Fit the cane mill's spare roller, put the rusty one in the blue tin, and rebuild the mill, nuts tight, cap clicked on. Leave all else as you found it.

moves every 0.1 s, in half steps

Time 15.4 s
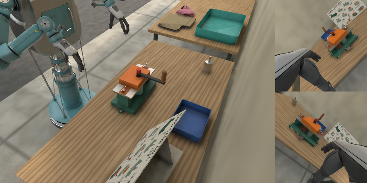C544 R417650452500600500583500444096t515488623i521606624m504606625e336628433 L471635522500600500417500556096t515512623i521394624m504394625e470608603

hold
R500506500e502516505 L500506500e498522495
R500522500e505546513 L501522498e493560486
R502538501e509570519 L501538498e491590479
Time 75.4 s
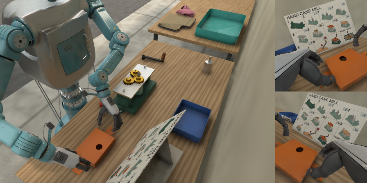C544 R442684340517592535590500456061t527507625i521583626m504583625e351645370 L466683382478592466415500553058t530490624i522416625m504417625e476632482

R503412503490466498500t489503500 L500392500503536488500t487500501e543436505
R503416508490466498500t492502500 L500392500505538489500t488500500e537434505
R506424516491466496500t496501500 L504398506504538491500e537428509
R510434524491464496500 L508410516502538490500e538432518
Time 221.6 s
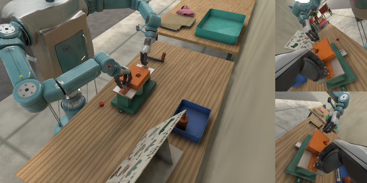C544 R482660424499600500570501572008t515535624i521556625m504559625e409620364 L510660474500600501525499597008t515466624i521444625m504441625e496606564

R502506501t501510497i500494498 L499506497
L500502500
Rm501494498
Ri499494498
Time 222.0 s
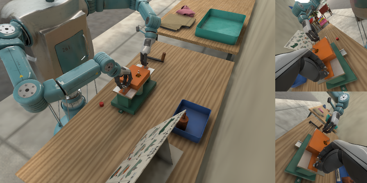C544 R482661424500600500570500572008t515534624i522556625m504559625e409620364 L510661474500600500525500597008t515467624i521444625m504441625e496607563

R500504500 L498504499
R500508500 L496508498
R500510500 L498510499
R500510500 L500510500
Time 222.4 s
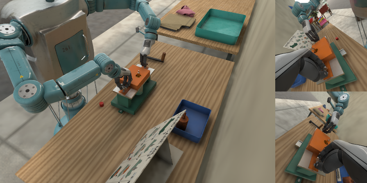C544 R482662424500600500570500571008t515534624i521556625m504559626e409621364 L510663474500600500525500597008t515466624i521444625m504441625e496607563

R500512500 L500510500
R500512500 L499512502
R500510500 L499512502
R500508500 L500510500
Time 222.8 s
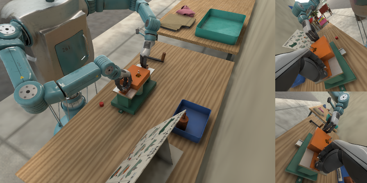C544 R482665424500600500570500571008t515534624i521556625m504559626e409622364 L510665474500600500525500597008t515466624i521444625m504441625e496608563

R500506500 L500506500
hold
Rt500511497i499495498m500494497 Lt502487496
Ri499494498 Li499507498
Rt500510498i499495499m500495498 Lt501491498i500505499m500504499
R502500501t500503499i500498500m500499500 Lt500497499i500502499m500501499
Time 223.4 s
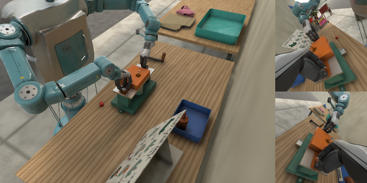C544 R482665424500600500570500571009t515533625i521556625m504558625e408622364 L510665474500600500525500597009t515467625i521444626m504441625e496608563

Rt500500499i500501500m500501501 L498502499t500501500i500500499m500499500e502490501
R500502500t500499499i500502499m500502500 Lt500501500i500499500m500499500e500496500
Rt500499500m500503500 Lt501501500i500498500m500498500
R500500500t500499500i500503500m500503500 Lt501502500i500497500m500497500
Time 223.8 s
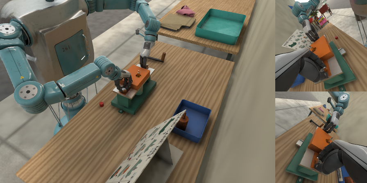C544 R482665424500600500570500571013t515531624i521558625m504560626e408622364 L510665474500600500525500597012t515469625i521443625m504439625e496608563

R500498500t500495500i500508500m500506500 L500498500t500505500i500492500m500495500
R501494498t500490500i500513501m500510500 L502494501t500510500i500487500m500490500
R500490500t500492500 L502490501t500507500
R500480500t500496500m500507500 L500480500
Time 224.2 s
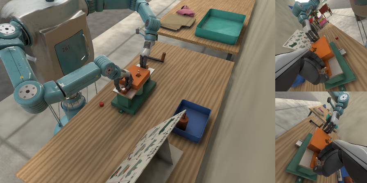C544 R482664424500600500570500571032t515522624i521570626m504568625e408622364 L510664474500600500525500597031t515477625i521430625m504431625e496608563

R500470500i500502500 L500468500m500496500
R498464490m500504500 L510464508
R497464481m500501500 L516466513m500499500
R497478486m500499500 L513478510m500501500
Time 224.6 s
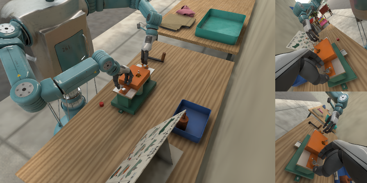C544 R481657422500600500570500571035t515522624i521571626m504573625e408618363 L512657476500600500525500597034t515478625i521429625m504428625e496605564

hold
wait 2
Lt500501500i499498501
Lt500508501i499490502m500508496
Lt500520501i497478501m501524477
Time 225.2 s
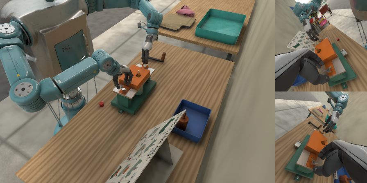C544 R481656421500600500570500571034t515522624i521571626m504572625e408618363 L512656476500600500525500597035t515478625i521427626m504429625e496605565

Lt500529499i495475499m502525462
Lt500526497i495477496m501515462
Li498487497m501505477
Li499494498
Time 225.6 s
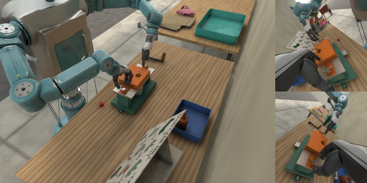C544 R481656421500600500570500571034t515522624i521571626m504572625e408618363 L512656476500600500525500597068t515510623i516396624m506456581e496605565

Lm500501494
Lm500500495
hold
hold
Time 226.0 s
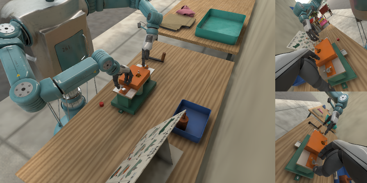C544 R481656422500600500570500571034t515522624i521571626m504572625e408618363 L512656476500600500525500597071t515512623i515395623m506457574e496605565

hold
Ri500501500
Rt500494501i499508501m500492496
Rt500482502i497520502m501481482
Rt500472500i495528499m502474464
Rt500473497i495524496m502482457
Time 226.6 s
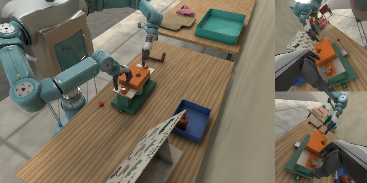C544 R481656422500600500570500571052t515505626i518592627m505551605e408618363 L512656476500600500525500597071t515512623i515395623m506457574e496605565

hold
Ri499506498m500498489
Rm500500496
hold
hold
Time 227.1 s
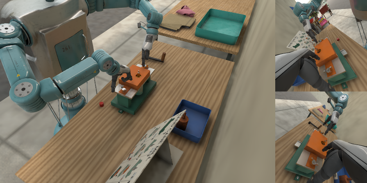C544 R481656421500600500570500571071t515488623i515606623m506544575e408618363 L512656476500600500525500597071t515512623i515395623m506457574e496605565

Rm500500499
hold
Rt500509502i500490502 Lt501491502i500510502
Rt500514502i500484502 Lt501485502i500516502
Rt500516501i500483501 Lt500484501i500517501
Rt500512500i500487500 Lt500488500i500513500
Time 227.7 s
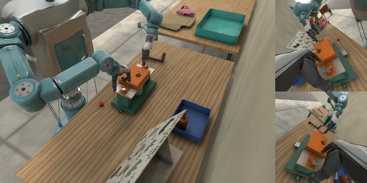C544 R481656421500600500570500571055t515499625i515593625m506544574e408618363 L512656476500600500525500597054t516501625i515408625m506457574e496605565

Rt500510500i500488500 Lt500489500i500512500
Rt500512500i500488500 Lt500487500i500511500
Rt500512500i500495500 Lt500494500i500505500
Rt500503500 Lt501482497i501516497m500500497
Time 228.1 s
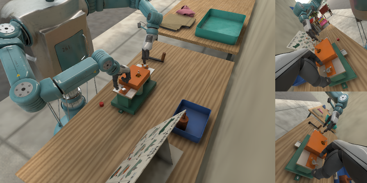C544 R481656422500600500570500571032t515513625i515577625m506544574e408618363 L512656476500600500525500597031t515486625i515423625m506457574e496605565

Rt501508499i501489499m500500499 Lt500499500i500502500m501500500
Rt500500499i500497500m500500499 Lt500501500i500499500m500500501
Rt500506499i500494499 Lt499504501i499495501
Rt500499500i499504500m500500501
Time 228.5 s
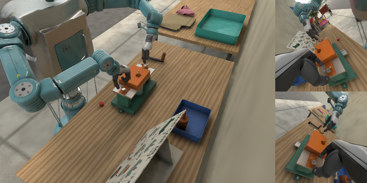C544 R481656422500600500570500571023t515519624i516572625m506544574e408618363 L512656476500600500525500597025t515482624i516426625m506457574e496605565

R500504500 L499504502t500499500
R497516501 L497516503
R495528502 L495528502500498500500
R497532501 L496532500
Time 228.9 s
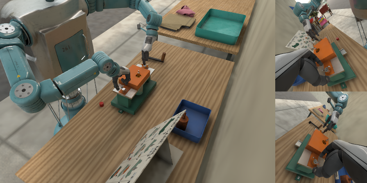C544 R481659422500600500570500571025t515519624i515575625m506543575e407620363 L512660476500600500525500597025t515481624i515426625m506457574e495606565

R501532503e499508502 L498530499
R503528503 L499526497e502504496
R504520500 L496520498e501502498
R506510490 L490510504e497498507
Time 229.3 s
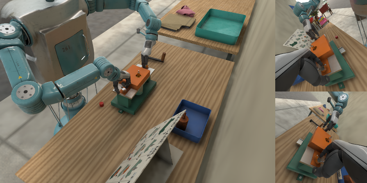C544 R481665422500600500570500571025t515519624i515575625m506543575e407621363 L511665476500600500524500597025t515481624i515426625m506457574e496608565

R507502479 L483504515
R503500473 L484500522
R496500472 L488500523
R488500476 L497500527
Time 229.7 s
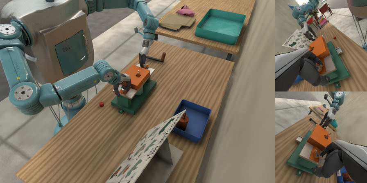C544 R482666417500600500570500572025t515519624i515575625m506543575e405621362 L508666480500600500524500597025t515481624i515426625m506457574e493607569

R481500479 L507500529
R469502485 L521500528
R462500497i500496500 L532500522500500500500
R463500515i501494500 L539500505i500505500
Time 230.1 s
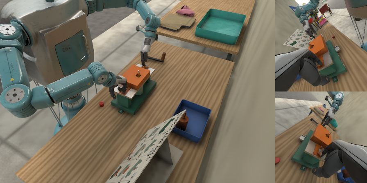C544 R477666414500600500570500571027t515519624i514579625m506543575e399621359 L511666485500600500525500597027t515481624i515422625m506457574e491607572

R471502533i502494500 L540500486i500505500
R488502545i502495500 L531500467i500504500
R506502548 L517500459i499502500
R529502534 L494500458
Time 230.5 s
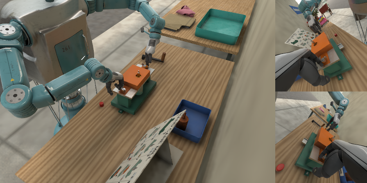C544 R473665420500600500570500571023t515519624i515570625m506543574e401622360 L517666481500600500525500597022t515481624i516431625m506457574e495608566

R542502513i500503501 L473500465i499496500
R541500491i500504501 L459500483i499495500
R532498474i500504500 L454498500i499495500
R518498462i499504500 L461500521i500497500e486488529
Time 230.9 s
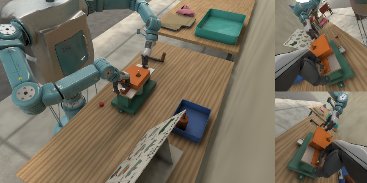C544 R482666421500600500570500572024t515519624i517573626m506543575e407622363 L510666477500600500524500597025t515481624i514426625m506457574e495608566

R502500458 L476500536i500498500
R481500462e471490481 L498500540
R464500476 L517500537i501503500
R458500496 L534500523i501505500
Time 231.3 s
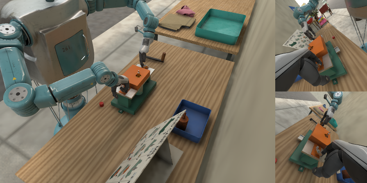C544 R479665414500600500570500571028t515519624i515579626m506544575e401621360 L509666484500600500525500597027t515481624i514420625m506457574e491606572

R461502516i500495499 L543500507i501507500
R471502533i501494499 L542500487
R484500543i501495500 L534500471i500505499
R505502545 L517500459
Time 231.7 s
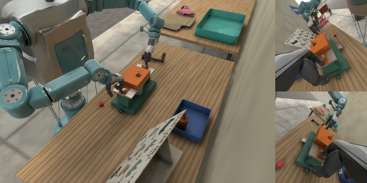C544 R473665419501600500571500571024t515519624i514573625m506543574e399622359 L517666483500600500525500597023t515481624i517429625m506457574e494607568

R525504539 L497500455i499499500
R540504519i501503500 L474500463i498496501
R541500495 L459500479i498495501
R534498475i500504500 L456500501i499495500
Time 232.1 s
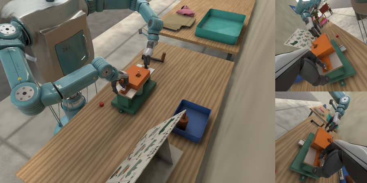C544 R479666423500600500570500572024t515519624i516571625m506543574e406622363 L514666476500600500524500597023t515481624i515429625m506457574e496608564

R522498464i499504500 L461500521i500496500
R502500458i499504500 L475500535
R484500461i499501500 L492500540
R467500475 L515500537i501503500
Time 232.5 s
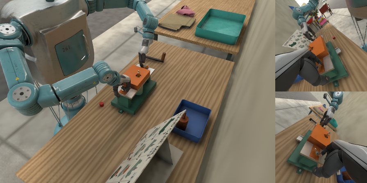C544 R481666415500600500570500572027t515519624i515578625m506544575e404622361 L508665482500600500524500597027t515481624i514421625m506457574e492607571

R459500494 L533500525i501504500
R460500514i500495500 L543502507i501506500
R468502530i500494500e492496494 L541500489e516498476
R483502545i502494500 L533500473i500505500
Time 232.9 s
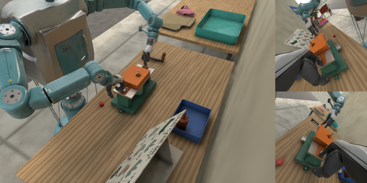C544 R474666416501600500571500571026t515519624i514576625m506543574e398621359 L515666484500600500525500597025t515481624i516426626m506457574e493607570

R502500546 L521498461
R524504536 L500502459i498500500
R540504519i501502501 L479502463i498497500
R543500496i500503501 L462502478i499495500
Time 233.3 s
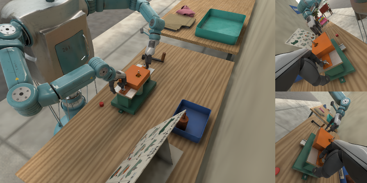C544 R477666423500600500570500571024t515519624i516571625m506543574e405622362 L515666477500600500525500597022t515481624i515431625m506457574e496608564

R536498480i500504501 L454500496i499494500
R523498466 L458500517
R507500457i499503500 L470500531i500497500
R485500459 L492502540i501500500
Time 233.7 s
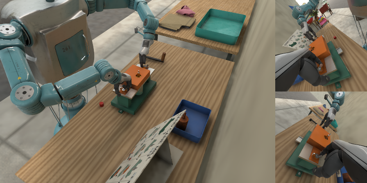C544 R482666417500600500570500572026t515519624i516577626m506543575e406622362 L508665480500600500524500597026t515481624i514422625m506457574e493607569

R467500471i499499499 L512502540i501503500
R460500492i499497499 L530500528
R460502512i500495499 L541500511i501506499
R468502530i500494499 L543500490i501507499e517496475
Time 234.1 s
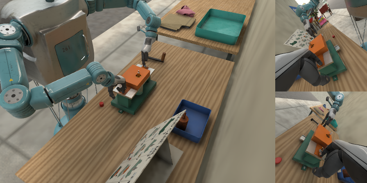C544 R475665414501600500570500571027t515519624i514578625m506543575e399622359 L513666485500600500525500597026t515481624i515422625m506457574e492607571

R480502542i501495500 L535498473i500506499
R500502546i502496500 L521498461i499503500
R522502540 L503502456
R538502522 L481504462i498497501
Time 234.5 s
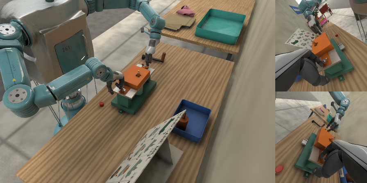C544 R475666423500600500570500571023t515519624i516570625m506543574e403623361 L517665479500600500525500597021t515481624i516432624m506457574e496607565

R543500501i500503501e532492516 L464502476i498494501
R536500480i500504501 L454500496i499494501
R526498468i499504501 L456500512i500495501
R508500464i499504500 L473502523
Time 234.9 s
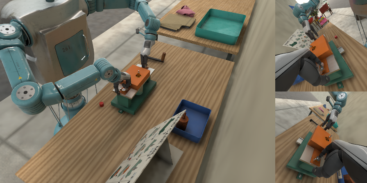C544 R482666420500600500570500572025t515519624i516574626m506543575e407622363 L509665477501600500524500597025t515481624i514424626m506457574e495607567

R492500468 L490502528
R483500478i499500499 L502500527
R483500484i499497500 L506500522i501504499
R482500490 L510500517
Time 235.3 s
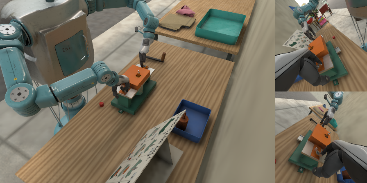C544 R480666415500600500570500572028t515519624i515580625m506544575e403622361 L509666483500600500525500597027t515481624i514420626m506457574e492606571

R485500494i500494500 L510500513i502507499
R491502496i501492499 L508500508i502509499
Ri501491499 Li501509499
Ri501491499 Li500509499
